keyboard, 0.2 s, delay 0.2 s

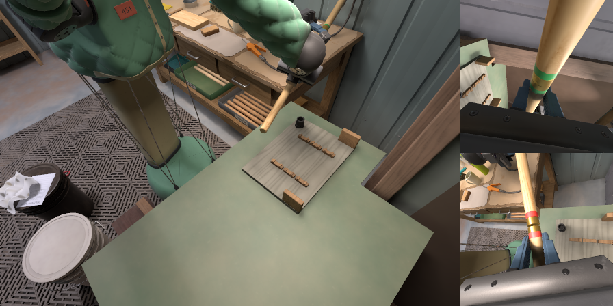R 168 451 626, 11 76 64, 85 27 -46, 23. L 300 441 841, 49 3 -87, -4 -100 -6, 25. Camera 752, -7 80 60, 100 9 0

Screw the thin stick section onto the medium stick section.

R> i2 j7 x23 L> d1 f6 s1 k1 j1 x25
